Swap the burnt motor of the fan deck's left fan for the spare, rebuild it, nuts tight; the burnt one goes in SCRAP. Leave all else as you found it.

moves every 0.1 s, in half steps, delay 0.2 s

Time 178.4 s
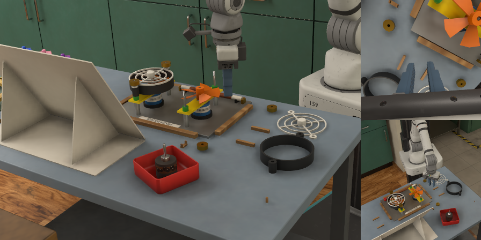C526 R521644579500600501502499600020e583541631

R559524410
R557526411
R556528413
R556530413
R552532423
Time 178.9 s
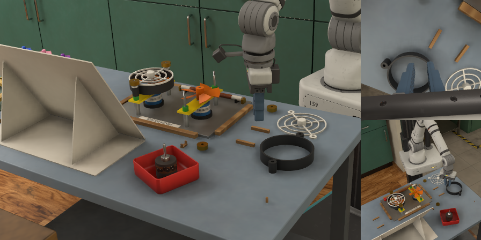C526 R537650555499600501502499600020e585544618

R544532433
R530528453
R518524471
R509512487
R502504498498500500500
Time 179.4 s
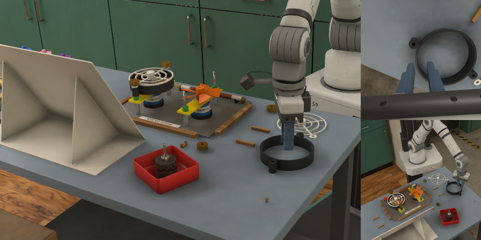C526 R549658536499600501502499600020e586551605

hold
hold
hold
hold
R502516498
R502532498500498500500
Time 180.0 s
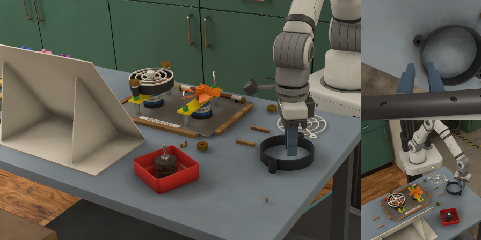C526 R550660534500600500502500600020e586552604

R500534498
R500526500
R500516502
hold
hold
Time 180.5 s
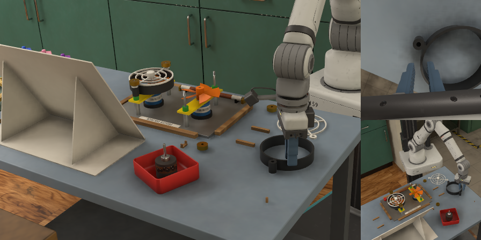C526 R551667534500600500501500600020e585554601

R502498500500500500480
hold
hold
hold
hold
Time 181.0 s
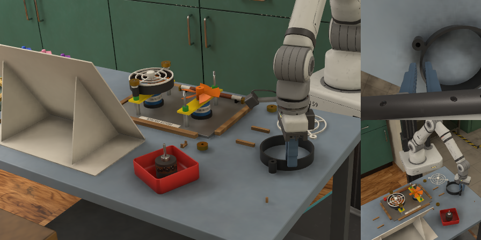C526 R551667534500600500501500600005e585554601

hold
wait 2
R497484504
R492466511
R478454528
R465450544
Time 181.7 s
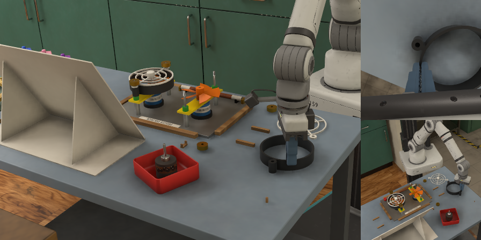C526 R550665534500600500501500600002e585553603

R453450560
R445452571
R442454576
R441458578
R440462578
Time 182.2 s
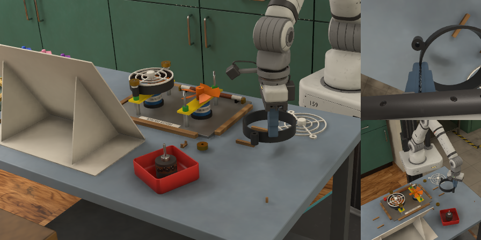C526 R540653547500600500501500600002e584547613

R440464578
R440466578
R439468580
R437470579
R439474580
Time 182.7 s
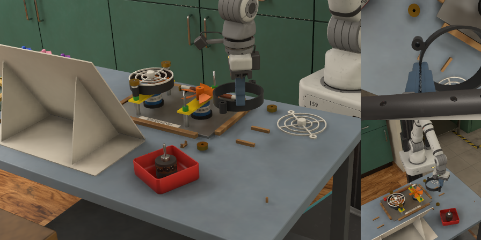C526 R523642570500600499501501600002e582542628

R445480573
R452486564
R464496546
R476504528
R489506514
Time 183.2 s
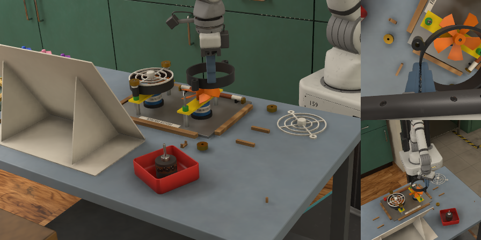C526 R508637589500600499501501600002e579541635

R497502504
hold
hold
R489502502
R481504502
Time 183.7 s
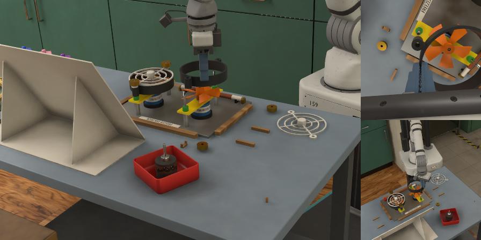C526 R506638591500600500501500600002e579541635

R485508501
R496512501
R500512500
R500514500
hold
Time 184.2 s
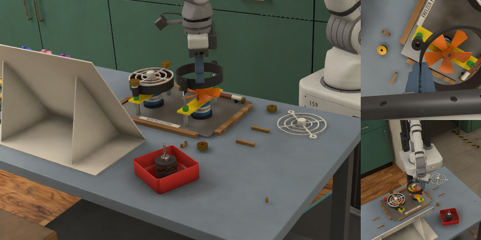C526 R503640592500600500501500600002e576542634

hold
hold
hold
R500514500
R500530500
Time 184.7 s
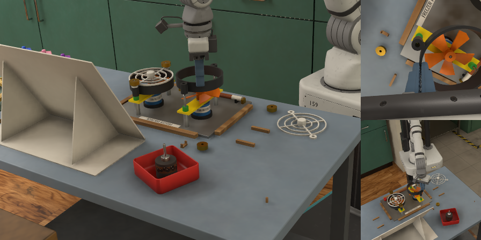C526 R503642592500600500501500600002e575543634

R500538500
R500536500
R502526500
R500518500
R500508500
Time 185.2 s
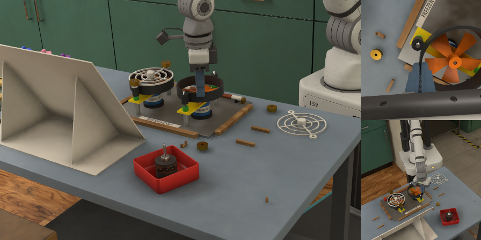C526 R503650592500600500501500600002e572544632

R500504500500500500512
hold
hold
hold
hold
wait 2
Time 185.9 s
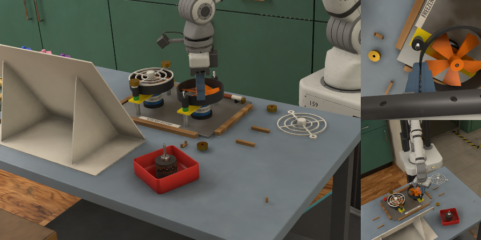C526 R503651592500600500501500600002e572545632

hold
hold
hold
R502486500500496500522
R508474500500492500500
R527476499500484500500
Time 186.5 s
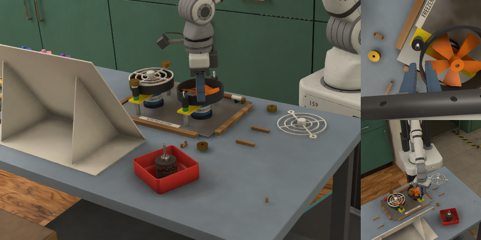C526 R503651592500600500501500600014e572545632

R549488498500476500500
R574498497500472500500
R593506494500472500500
R603512494500472500500
R606516493500472500500
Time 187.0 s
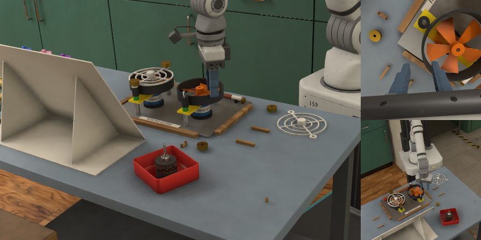C526 R513648591500600500484500599036e580541635

R606518493500472498500
R607522493500472498500
R605526495500474500500
R603528494500472500500
R593528494500472498500
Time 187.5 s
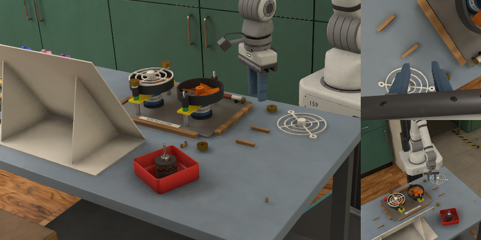C526 R542652589500600500459500591036e595536639

R580530496500472498500
R556528497500472498500
R533524497498474500500
R515514497498486500500
R506504501500496498500
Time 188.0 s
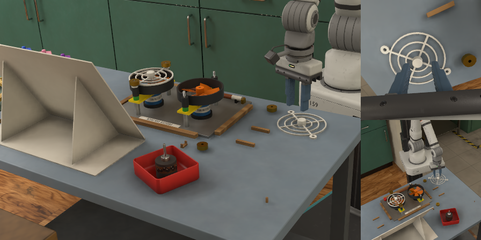C526 R565661588500600500434499576036e602535640

hold
R498500500500500500500
hold
R500502500
R500518500
